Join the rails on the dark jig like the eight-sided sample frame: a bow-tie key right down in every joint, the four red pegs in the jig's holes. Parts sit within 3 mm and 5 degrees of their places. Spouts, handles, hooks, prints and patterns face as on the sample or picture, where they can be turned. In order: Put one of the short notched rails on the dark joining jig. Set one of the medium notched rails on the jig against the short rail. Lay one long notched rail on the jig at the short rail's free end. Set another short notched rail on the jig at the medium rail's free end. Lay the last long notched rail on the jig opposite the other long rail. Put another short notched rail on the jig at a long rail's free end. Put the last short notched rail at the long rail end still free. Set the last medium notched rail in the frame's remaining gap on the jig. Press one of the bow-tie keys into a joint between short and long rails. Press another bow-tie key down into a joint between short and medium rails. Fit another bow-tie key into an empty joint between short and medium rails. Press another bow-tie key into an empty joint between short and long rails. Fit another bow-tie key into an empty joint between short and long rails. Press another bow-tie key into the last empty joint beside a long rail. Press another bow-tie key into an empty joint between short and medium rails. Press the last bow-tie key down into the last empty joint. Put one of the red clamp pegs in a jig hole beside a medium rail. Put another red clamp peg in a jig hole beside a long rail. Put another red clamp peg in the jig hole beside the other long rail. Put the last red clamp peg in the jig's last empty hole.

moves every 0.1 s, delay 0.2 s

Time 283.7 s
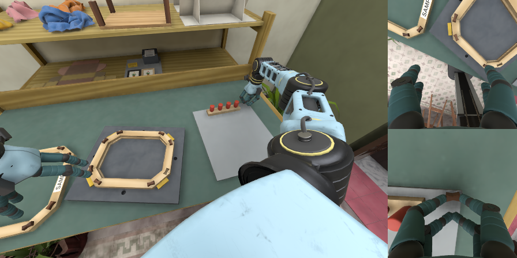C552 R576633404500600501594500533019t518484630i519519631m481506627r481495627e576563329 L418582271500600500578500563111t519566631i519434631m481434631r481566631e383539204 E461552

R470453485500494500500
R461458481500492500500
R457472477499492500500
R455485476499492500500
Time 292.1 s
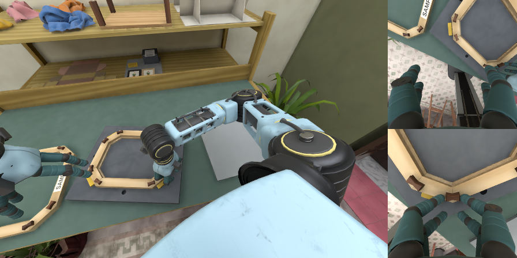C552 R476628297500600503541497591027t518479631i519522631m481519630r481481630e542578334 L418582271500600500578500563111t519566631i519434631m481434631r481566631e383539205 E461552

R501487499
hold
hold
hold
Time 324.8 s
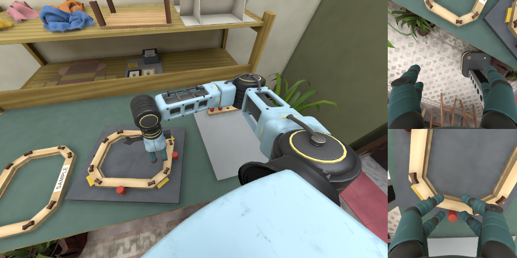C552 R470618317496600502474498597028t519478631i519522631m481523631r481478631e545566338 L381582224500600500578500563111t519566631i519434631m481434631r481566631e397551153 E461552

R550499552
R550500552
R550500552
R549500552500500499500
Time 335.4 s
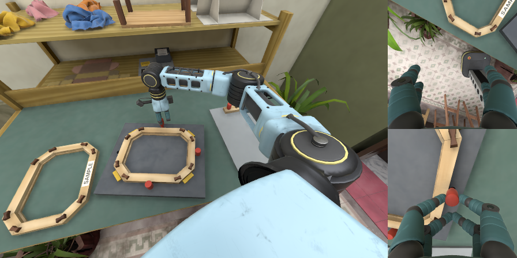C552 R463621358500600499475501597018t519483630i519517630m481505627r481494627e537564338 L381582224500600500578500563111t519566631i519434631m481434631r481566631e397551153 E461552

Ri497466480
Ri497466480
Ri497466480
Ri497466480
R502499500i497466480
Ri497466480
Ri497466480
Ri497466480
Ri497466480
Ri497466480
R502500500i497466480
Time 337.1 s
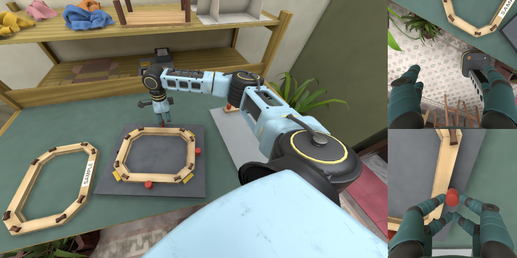C552 R464623358501600501474500597018t519483630i519517630m481505627r481494627e538565338 L381582224500600500578500563111t519566631i519434631m481434631r481566631e397551153 E461552

R501509499i498466480
R501510499i498466480
R502512499i498466480
R502512500i498466480
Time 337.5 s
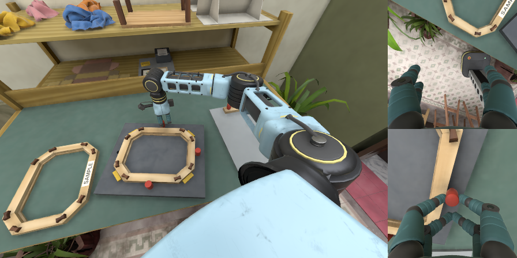C552 R464626359500600501474499597018t519483630i519517630m481505627r481494627e538566338 L381582224500600500578500563111t519566631i519434631m481434631r481566631e397551153 E461552

R502512500i498466480
R501510500i498466480
R502510500i498466481
R502510500t499522490i500467482
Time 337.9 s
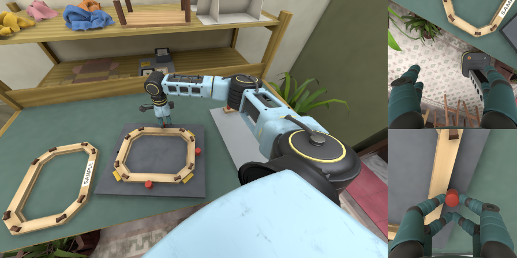C552 R464628359500600502474498597017t519483630i519517630m481505627r481494627e538568338 L381582224500600500578500563111t519566631i519434631m481434631r481566631e397551154 E461552

hold
R502510500
R502510500
hold
hold
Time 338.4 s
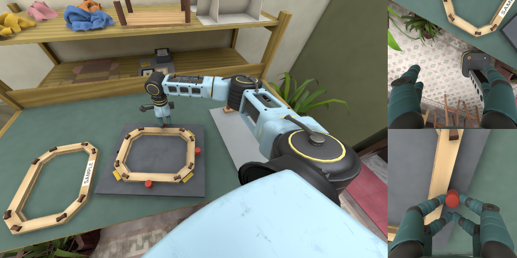C552 R463628359499600502474498597017t519484629i519517630m481505627r481494627e537568338 L381582225500600500578500563111t519566631i519434631m481434631r481566631e396551155 E461552

R502506500t500514495i500477490m500486492r500514492
R502503500t500503499i500494498m500497498r500503498
R502501500t500498500i500501500m500502500r500499500
R502499500t500496500i500503500m500503500r500497500
R502498500t500496500i500504500m500503500r500496500
Rt500498500i500503500r500497500
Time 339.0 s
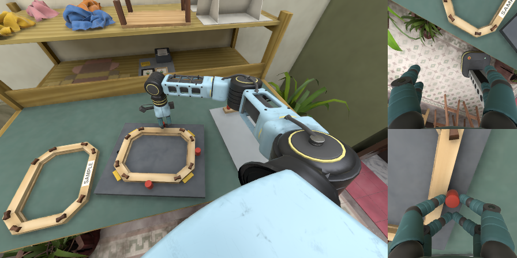C552 R464628358500600501474499597023t519481630i519519631m481507627r481492627e538568337 L381582224500600500578500563111t519566631i519434631m481434631r481566631e397550154 E461552

Ri500501500m500505501r500495501
Rm500510502r500491502
Rt500499501i500501500m500511503r500490503
Rm500509502r500492502
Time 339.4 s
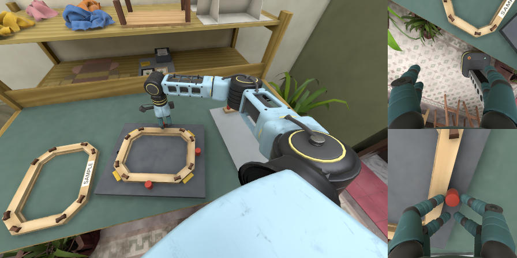C552 R464628358500600501474499597027t519479630i519522631m481512628r481487628e538567337 L381582224500600500578500563111t519566631i519434631m481434631r481566631e397551153 E461552

R502496500m500506502r500494502
R504489501m500504501e501492502
R513480504
R527472509
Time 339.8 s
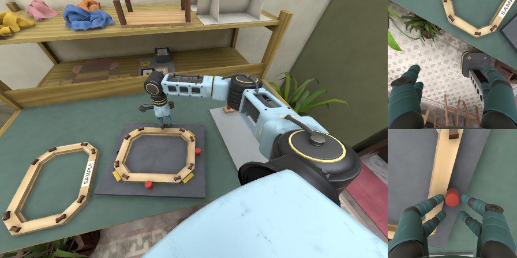C552 R464627359501600501474499597029t519478631i519523631m481521631r481478631e538567337 L381582224500600500578500563111t519566631i519434631m481434631r481566631e397551153 E461552

R541473515
R553482520
R560492523
R562497524
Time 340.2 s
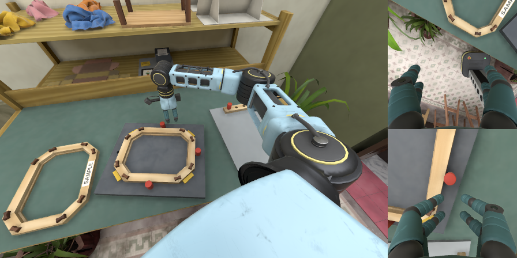C552 R476618363500600502474498597029t519478631i519523631m481522631r481478631e549562338 L381582224500600500578500563111t519566631i519434631m481434631r481566631e397551153 E461552

R562499524
R562500523
R563500523
R563500524
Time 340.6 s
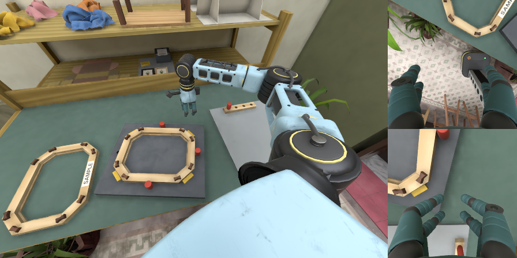C552 R497618372500600501474499597029t519478631i519523631m481522631r481478631e564561335 L381582224500600500578500563111t519566631i519434631m481434631r481566631e397551153 E461552

R563499524499501500500
R562499524
R562499524
R562500523
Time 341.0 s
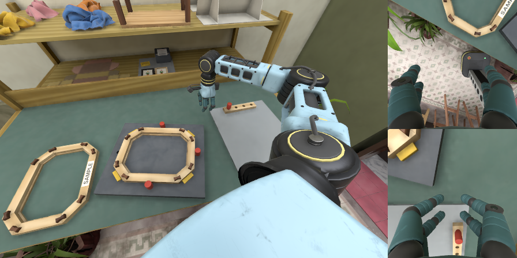C552 R518618380500600500475500597029t519478631i519523631m481522631r481478631e576558330 L381582224500600500578500563111t519566631i519434631m481434631r481566631e396551153 E461552

R561500523
R559499522
R552499519
R542499515
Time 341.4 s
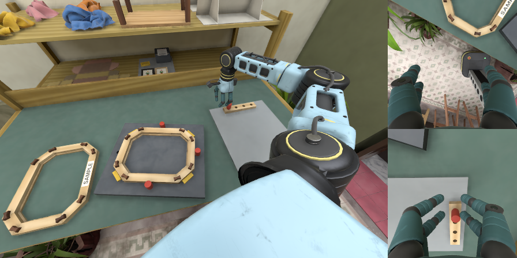C552 R539618389499600500475500597029t519478631i519523631m481522631r481478631e582557326 L381582224500600500578500563111t519566631i519434631m481434631r481566631e396551153 E461552

R529499510
R516499506
R507499502
hold
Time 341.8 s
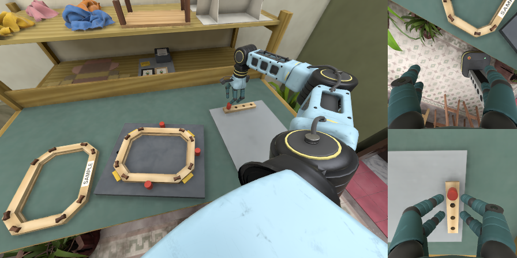C552 R551618393500600500475500597029t519478631i519523631m481522631r481478631e584556325 L381582224500600500578500563111t519566631i519434631m481434631r481566631e396551153 E461552

hold
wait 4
R499500498
hold
hold
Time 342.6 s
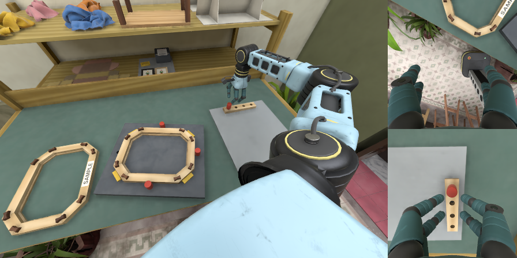C552 R551618394500600500475500597029t519478631i519523631m481522631r481478631e584556325 L381582224500600500578500563111t519566631i519434631m481434631r481566631e396551153 E461552

hold
R501506499
R501513499
R501520499
R501521498
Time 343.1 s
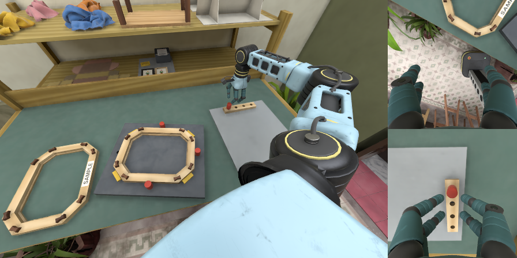C552 R551619394500600500475500597029t519478631i519523631m481522631r481478631e584556325 L381582224500600500578500563111t519566631i519434631m481434631r481566631e396551153 E461552

R500517498
R500511498500499500500
R500505499
hold
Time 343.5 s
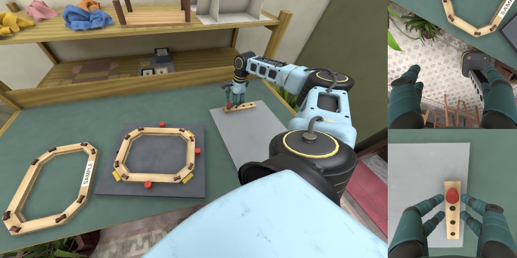C552 R551626393500600500475500597029t519478631i519523631m481522631r481478631e583558325 L381582224500600500578500563111t519566631i519434631m481434631r481566631e396551153 E461552

hold
hold
Rt500504500i500495500m500496500r500505500
Ri500491500
Rt500504500i500496500m500496500
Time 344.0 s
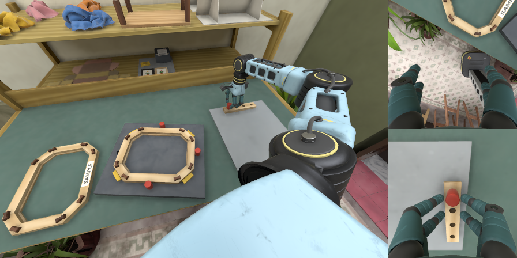C552 R551627393500600500474500597027t519478631i519522631m481522631r481478631e583558325 L381582224500600500578500563111t519566631i519434631m481434631r481566631e396551153 E461552

Rt500499500i500501500m500496500r500505500
Rm500496500r500505500
Rm500496500
Rt500504499i500494498m500496498r500505498
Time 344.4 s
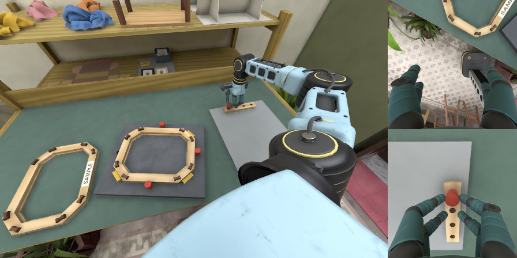C552 R551627393500600500474500597024t519480631i519520631m481517631r481485631e583558325 L381582224500600500578500563111t519566631i519434631m481434631r481566631e396551153 E461552

Rt500513496i500480493m500484493r500517492
Rt500521491i500469485m500473485r500527484
Rt500522490i500468483m500474485r500526484
Rt500522490i500468483
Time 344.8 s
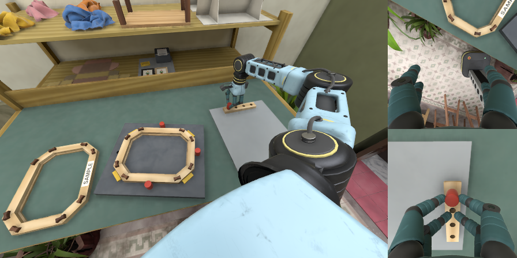C552 R551627393500600500474500597018t519482630i519517630m481507627r481496627e583558325 L381582224500600500578500563111t519566631i519434631m481434631r481566631e396551153 E461552

Ri500468482r500521487
R500497499
R500492499
R500483499
R499467498
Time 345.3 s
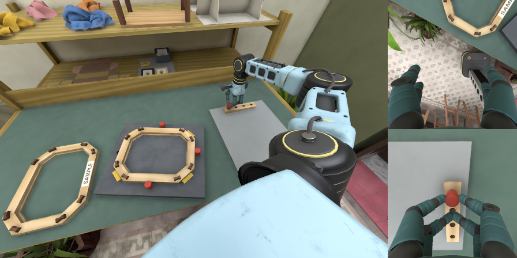C552 R551626393500600500474500597018t519483630i519517630m481506627r481496627e583558325 L381582224500600500578500563111t519566631i519434631m481434631r481566631e396551153 E461552

R495455496
R484456489
R469466483e500493501
R455480476e497495504
